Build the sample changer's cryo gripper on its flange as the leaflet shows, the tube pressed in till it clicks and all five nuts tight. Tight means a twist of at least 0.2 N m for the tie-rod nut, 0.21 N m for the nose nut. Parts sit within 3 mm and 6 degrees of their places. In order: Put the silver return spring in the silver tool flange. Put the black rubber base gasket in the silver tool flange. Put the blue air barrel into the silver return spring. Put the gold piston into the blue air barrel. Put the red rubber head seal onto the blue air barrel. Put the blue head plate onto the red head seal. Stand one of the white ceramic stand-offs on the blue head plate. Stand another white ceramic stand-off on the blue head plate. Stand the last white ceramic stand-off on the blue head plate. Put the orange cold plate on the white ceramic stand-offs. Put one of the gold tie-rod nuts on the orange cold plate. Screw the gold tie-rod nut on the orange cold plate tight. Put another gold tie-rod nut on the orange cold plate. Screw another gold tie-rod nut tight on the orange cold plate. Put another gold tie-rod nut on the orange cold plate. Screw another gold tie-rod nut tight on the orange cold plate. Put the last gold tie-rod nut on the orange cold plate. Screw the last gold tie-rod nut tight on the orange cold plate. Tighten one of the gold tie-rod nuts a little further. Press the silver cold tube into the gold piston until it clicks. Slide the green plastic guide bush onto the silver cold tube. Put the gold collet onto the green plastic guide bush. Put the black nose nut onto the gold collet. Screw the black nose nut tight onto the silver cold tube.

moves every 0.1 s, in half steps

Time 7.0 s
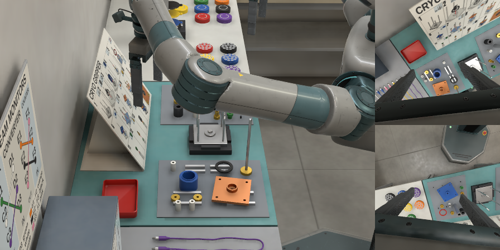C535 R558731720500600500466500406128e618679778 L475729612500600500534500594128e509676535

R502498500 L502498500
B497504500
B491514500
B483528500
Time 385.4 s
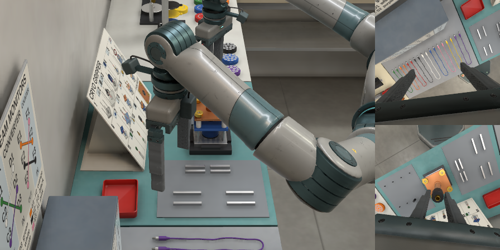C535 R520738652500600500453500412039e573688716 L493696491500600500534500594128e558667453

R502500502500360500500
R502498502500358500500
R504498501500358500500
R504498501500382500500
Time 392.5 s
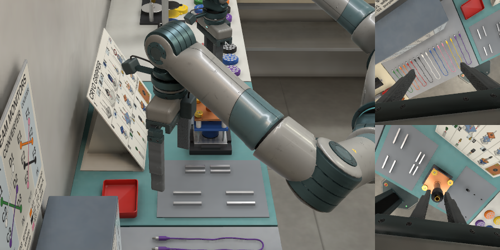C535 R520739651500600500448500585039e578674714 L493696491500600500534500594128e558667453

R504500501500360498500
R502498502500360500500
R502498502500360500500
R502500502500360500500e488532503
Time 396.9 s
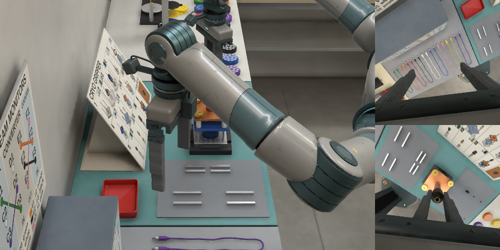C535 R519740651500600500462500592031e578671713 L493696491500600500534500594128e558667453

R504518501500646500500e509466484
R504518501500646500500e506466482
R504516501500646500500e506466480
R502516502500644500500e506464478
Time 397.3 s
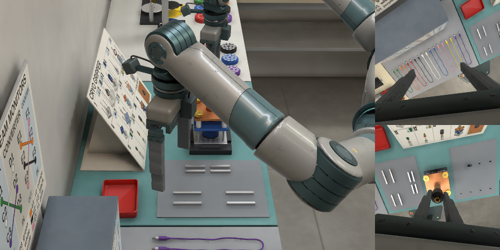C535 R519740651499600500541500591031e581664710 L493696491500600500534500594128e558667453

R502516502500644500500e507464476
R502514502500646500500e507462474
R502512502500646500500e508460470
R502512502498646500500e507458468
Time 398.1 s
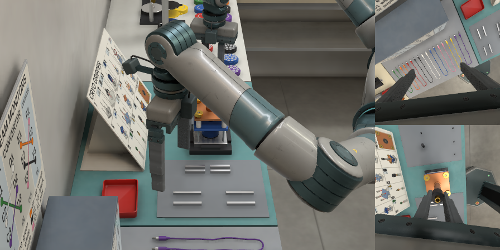C535 R520740651500600501596500471030e584651702 L493696491500600500534500594128e558667453

hold
hold
hold
R502512502500500500510
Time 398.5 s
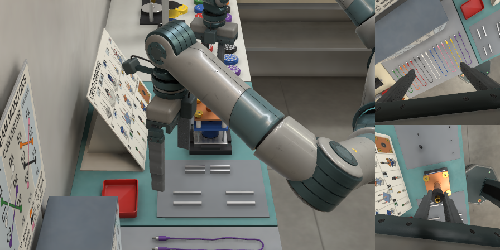C535 R520740651500600501595500468030e584650701 L493696491500600500534500594128e558667453

R502512502500500500509
hold
hold
R504492501498494502500
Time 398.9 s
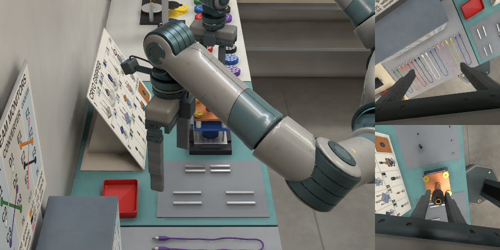C535 R519742651500600501595500468039e584651701 L493696491500600500534500594128e558667453

R504482501498478500500
R504478501500458500500
R502482502500436500500
R502490502500414500500
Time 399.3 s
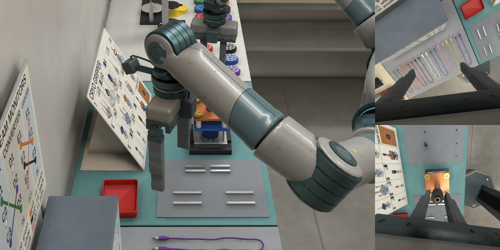C535 R520739651500600501599500487039e584652703 L493696491500600500534500594128e558667453

R502496502500392500500
R502500502500376500500
R502500502500366500500
R504500501500362500500e484546522
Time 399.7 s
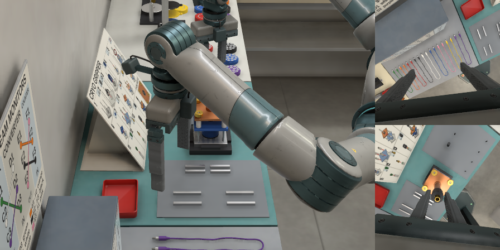C535 R520739651500600501587500550039e582659708 L493696491500600500534500594128e558667453

R502500502500362500500
R502498502500360500500
R504498501500360500500
R502500502500360500500e485542516
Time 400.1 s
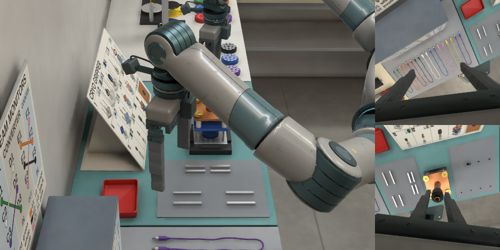C535 R520739651500600501525500597039e580666711 L493696491500600500534500594128e558668453

R504500501500362498500
R502500502500362498500
R502500502500362498500
R502498500498360500500e486536509
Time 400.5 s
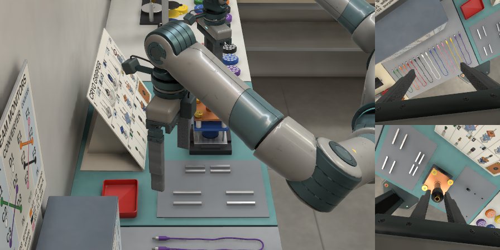C535 R520739651500600500458500591039e578672713 L493696491500600500534500594128e558668453

R502498502498360500500
R504498501500360500500
R504500501500362500500
R504500501500362500500e486534501
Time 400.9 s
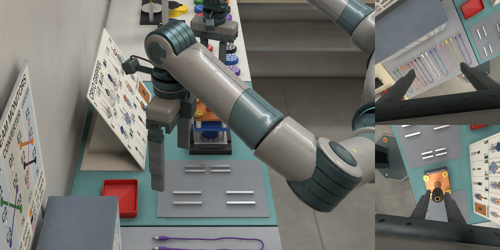C535 R520739651500600500403500525039e576678715 L493696491500600500534500594128e559667453

R502500502500362500500
R502498502500360500500
R502498502500360500500e485530499
R502500502500360500500
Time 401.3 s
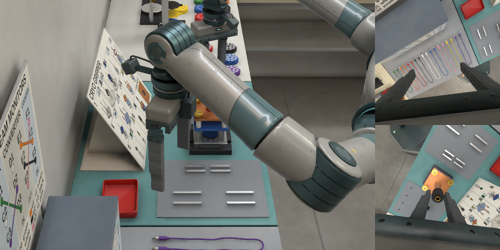C535 R520739652500600500414500449039e575683716 L493696491500600500534500594128e558668453

R502498502500360500500
R502500502500360500500
R502498502500360500500e487524495
R504500501502362500500
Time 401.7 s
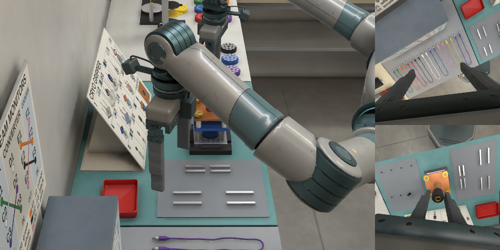C535 R520739652500600500477500403039e573688716 L493696491500600500534500594128e558667453

R502498500500362500500
R504500501500380500500
R502498502500422500500
hold
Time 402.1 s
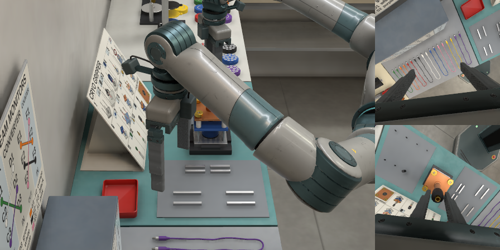C535 R520739651500600500539500408039e572691716 L493696491500600500534500594128e558667453

hold
hold
hold
R502504502500500500480
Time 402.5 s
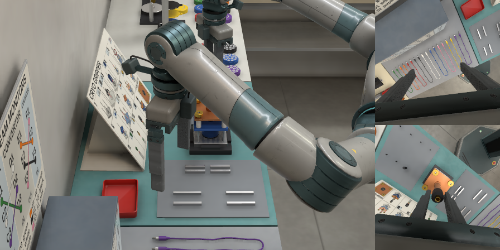C535 R520739652500600501548500412039e571692716 L493696491500600500534500594128e558667453

R502510502
R502516502
R502520502500504500500
R502520502500530500500
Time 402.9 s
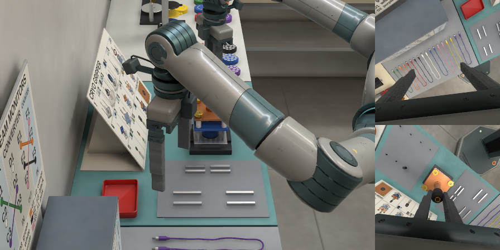C535 R520739651500600500547500412030e571692716 L493696491500600500534500594128e558667453

R502522502500562500500e502498502
R502522502500596500500e504490501
R502522502500620500500
R502522502500636500500
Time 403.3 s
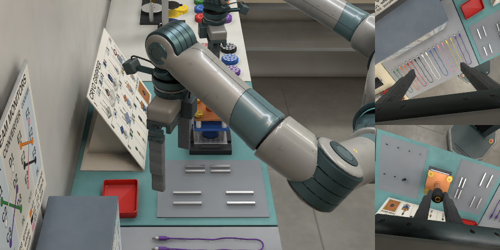C535 R520739651500600500505500400030e572689716 L493696491500600500534500594128e558667453

R502522502500642498500
R502522502500644498500e506484501
R502522502500644498500
R503522503500644498500
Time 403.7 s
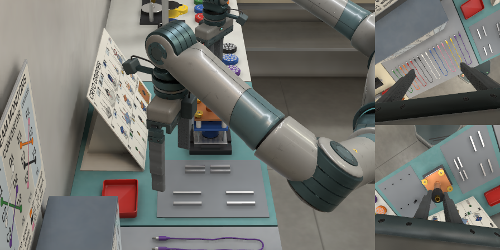C535 R520739651500600500432500426030e574685716 L493696491500600500534500594128e558667453

R503522503500644498500
R503522503500646500500
R503522503500646500500e508478498
R503522503500646500500e510476498
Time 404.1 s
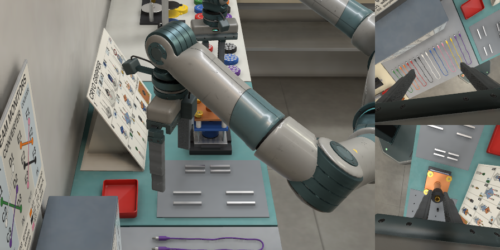C535 R520739651500600500400500499030e575681715 L493696491500600500534500594128e558667453

R503522503500644500500e510476498
R505522503500644500500e507478496
R505522503500644500500e507476494
R505522503500644500500e507476494
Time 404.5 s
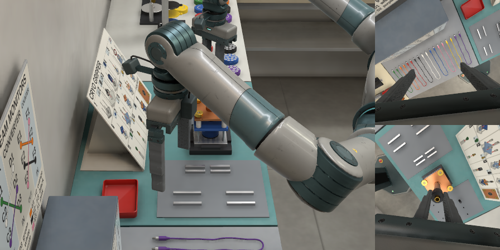C535 R519739651500600500423500564030e577675714 L493696491500600500534500594128e558667453

R505522503500644500500e506474490
R505522503500644500500e506474490
R504522501500646500500e508472488
R504522501500646500500e507470486
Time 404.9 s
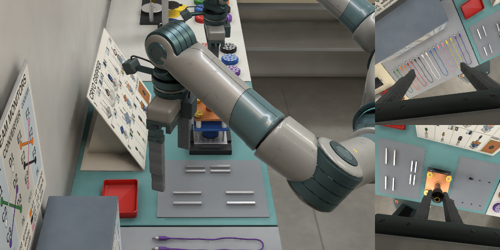C535 R519739651499600500503500600030e579669713 L493696491500600500534500594128e558667453

R504522501500644500500e507470484
R504522501500644498500e506468482
R504522501500644498500
R504522501500646498500
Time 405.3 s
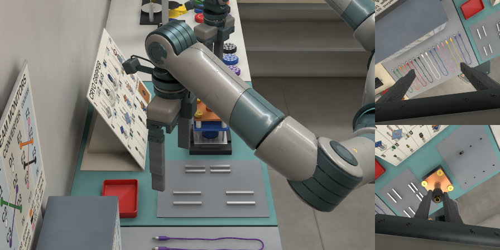C535 R519739651499600501568500574030e581663710 L493696491500600500534500594128e558667453

R504522501500644500500
R504522501500644500500
R504522501500638500500
R504522501500600500500
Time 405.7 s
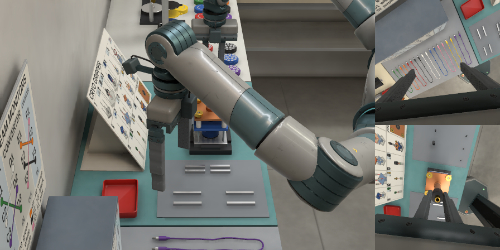C535 R520740652499600501600501493030e583656706 L493696491500600500534500594128e558667453

R504522501500556500500
hold
hold
hold
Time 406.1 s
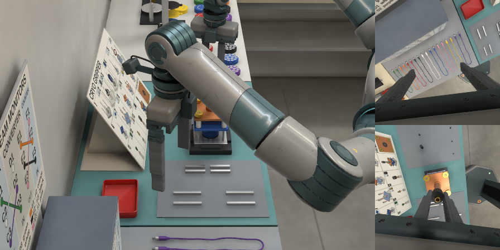C535 R520740652500600501595501469030e584654704 L493696491500600500534500594128e558667453

hold
R502522502500502498510
R502522502500502498509
hold
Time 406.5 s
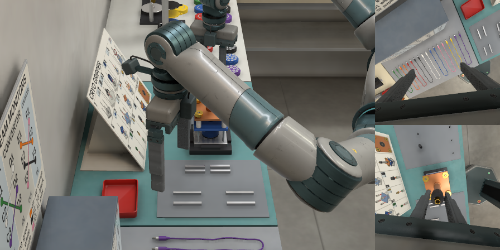C535 R519743651501600501595500468039e583655704 L493696491500600500534500594128e558667453

hold
R506488501498492502500
R504480501498476502500
R502478502500456500500e501504504
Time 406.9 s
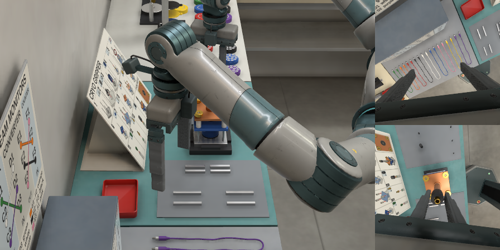C535 R520741651500600501596500472039e583655705 L493696491500600500534500594128e559667453

R500484500500434500500e493514508
R502492500500412500500e488524513
R502496502500388500500e486536521
R504498501500372500500
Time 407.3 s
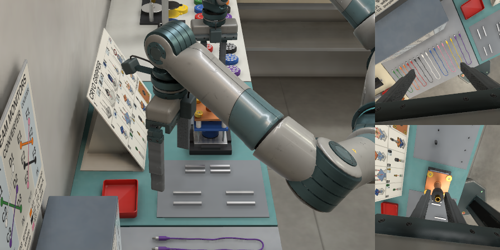C535 R519739651500600501599500517039e583658707 L493696491500600500534500594128e558667453

R502500502500364500500
R502500502500362500500
R502500502500362500500
R502498502500360500500e485542516
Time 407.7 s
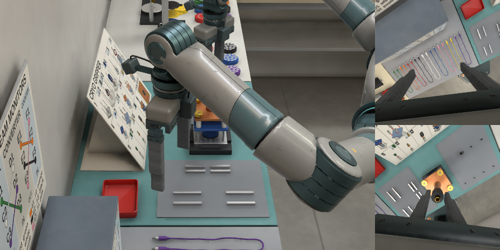C535 R519739651500600501558500581039e580665711 L493696491500600500534500594128e558667453

R504498501500360500500
R504498501500360500500
R504500499498360498500
R502500502500360498500e485538507
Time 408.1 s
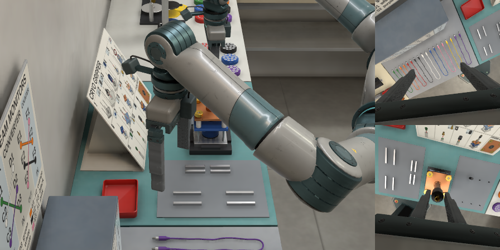C535 R520739651500600500493499600039e578672714 L493696491500600500534500594128e558667453

R502500502500360498500
R502500502500360500500
R502498502500360500500
R504498501498360500500e487534505
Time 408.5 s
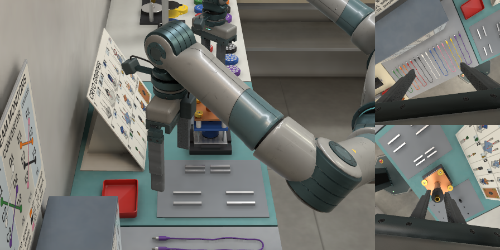C535 R520739651500600500418500557039e576678715 L493696491500600500534500594128e558667453

R502498502498360500500
R502500502500360500500
R502500502500360500500
R502500502500360500500e487526497
